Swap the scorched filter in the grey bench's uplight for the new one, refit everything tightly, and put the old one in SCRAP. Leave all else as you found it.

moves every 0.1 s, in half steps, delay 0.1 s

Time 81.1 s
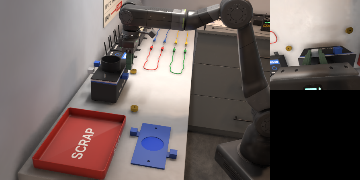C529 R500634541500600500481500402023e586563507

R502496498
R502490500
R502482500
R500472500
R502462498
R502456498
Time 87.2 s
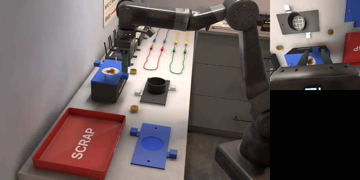C529 R497627521500600500481500402044e587562500

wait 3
R504498501
hold
hold
R502498500
hold
hold
R502506500
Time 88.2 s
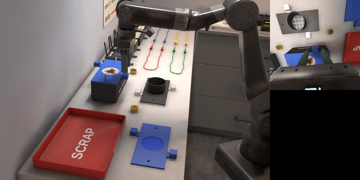C529 R497626521500600500481500402044e587562500

R502518500
R502530500
R502536500
R502532500
R502520500
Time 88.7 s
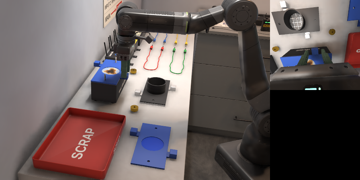C529 R497633521500600500481500402044e586562500

R502508500
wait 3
R502498498500500500460
R502498498500500500460
R502500500500500500460
hold
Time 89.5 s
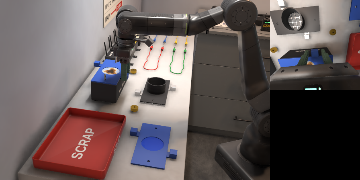C529 R497635521500600500481500402044e586562500

R502498500500500500463
hold
R502494500
R502488500
R502480500
